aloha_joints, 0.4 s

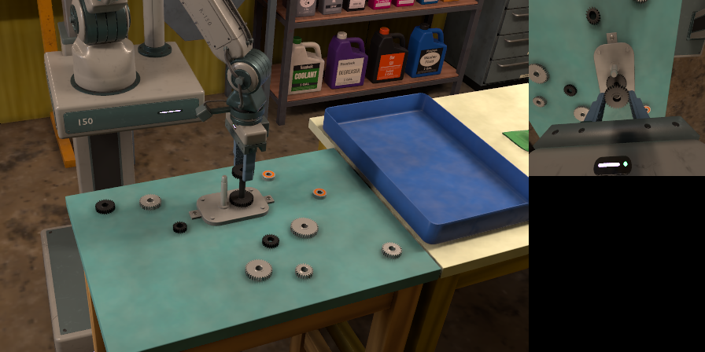R joints -6 34 27 113 -24 38 -43, 469 218 901, 0 0 -100, -100 -4 0, 42. Torso joints 535. Base. Camera 1511 -169 1676, -75 31 -58, 34 94 7
[-0.112, 0.601, 0.471, 1.979, -0.426, 0.659, -0.758, 0.38, 0.535, 0.000, 0.000, 0.000]

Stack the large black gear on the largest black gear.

[-0.138, 0.646, 0.438, 1.983, -0.457, 0.610, -0.733, 0.29, 0.535, 0.000, 0.000, 0.000]
